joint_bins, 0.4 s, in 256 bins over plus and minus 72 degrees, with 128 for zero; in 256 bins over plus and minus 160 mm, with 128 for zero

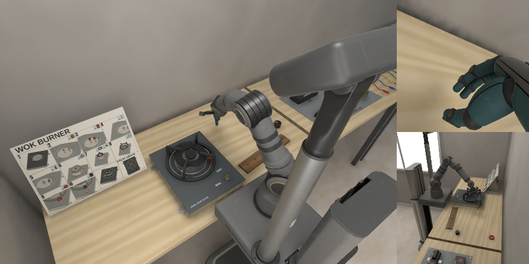R joints -33 27 -41 113 -21 18 59, 521 -82 102, 0 -1 -100, 75 -66 1, 25, tips 13 20 105, 20 57 105, 6 58 105. Torso joints 579. Base. Camera -193 494 938, 59 -39 -71, -55 -83 -1

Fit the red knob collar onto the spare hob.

170 153 153 87 140 135 105 79 128 128 128 128 128 128 128 128 128 128 128 128 128
